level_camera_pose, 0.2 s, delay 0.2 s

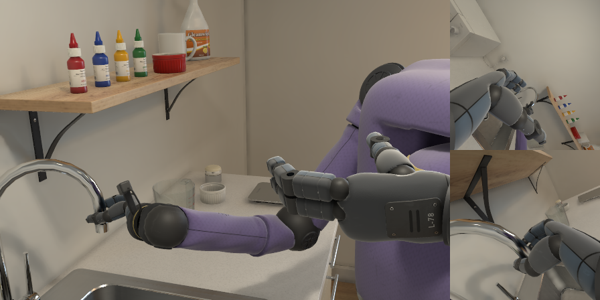R -254 355 815, -94 28 21, 22 0 98, 16, tips 17 21 106, 26 53 107, 7 53 107. L 95 131 413, -28 -10 96, 94 -23 25, 83, tips 17 11 104, 26 -92 107, 7 -92 107. Camera 1504, -1 28 96, 100 3 0
R437589454406528521522500598016t500500500i500500500m500500500 L524533353472490596594477525083t500500500i500500500m500500500

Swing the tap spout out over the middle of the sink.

R439589439406528521522501598000t501512497i500492497m500495498 L524533353472490596594478525083
